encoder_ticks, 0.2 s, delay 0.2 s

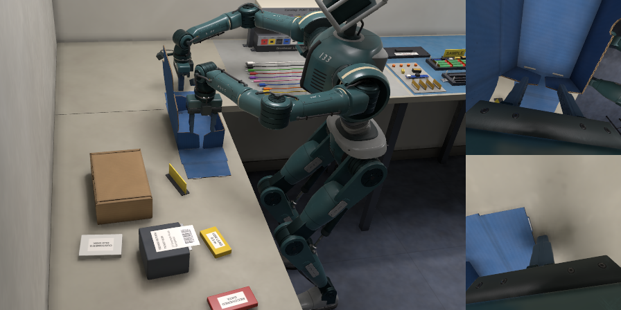R joints 83 52 -93 77 -92 80 -158, 528 -350 12, 1 1 -100, 6 -100 -1, 0. L joints 91 20 -93 83 91 -88 -24, 505 60 85, 2 0 -100, -100 -6 -2, 59. Torso joints 341. Base. Camera 777 1595 1105, -20 -79 -58, -98 18 8
2988,2642,990,2930,998,2959,254,0,3088,2274,991,2987,3081,1051,1772,59,341,0,0,2048

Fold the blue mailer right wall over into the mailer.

2980,2633,988,2915,998,2951,249,0,3065,2262,988,2948,3099,1047,1742,53,339,0,0,2048
